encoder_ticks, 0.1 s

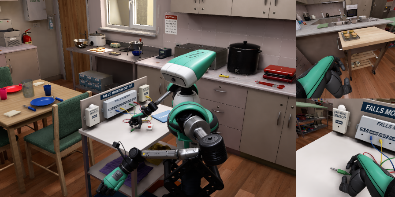R joints 76 108 -114 121 -163 17 -74, 352 -429 18, 22 36 -91, 85 -52 0, 12, tips 17 28 106, 17 67 108, 7 43 74, -10 40 66, -22 39 60. L joints 68 109 -81 133 38 -50 120, 418 436 165, 44 -26 -86, -50 -86 0, 13, tips 17 -27 107, 17 -67 108, 7 -44 74, -10 -41 66, -21 -39 60. Torso joints 291. Base. Camera 193 1443 998, 3 -93 -37, -100 -3 1
2915,3280,746,3424,189,2244,1206,12,17,28,106,17,67,108,7,43,74,-10,40,66,-22,39,60,2826,3291,1124,3558,2480,1482,3408,13,17,-27,107,17,-67,108,7,-44,74,-10,-41,66,-21,-39,60,291,0,0,2048

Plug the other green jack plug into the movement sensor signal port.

2903,3266,757,3410,199,2229,1192,12,17,27,106,17,66,108,7,43,74,-10,40,65,-21,39,60,2826,3290,1124,3558,2480,1482,3408,13,17,-27,107,18,-66,108,7,-44,74,-10,-41,65,-21,-39,60,291,0,0,2048
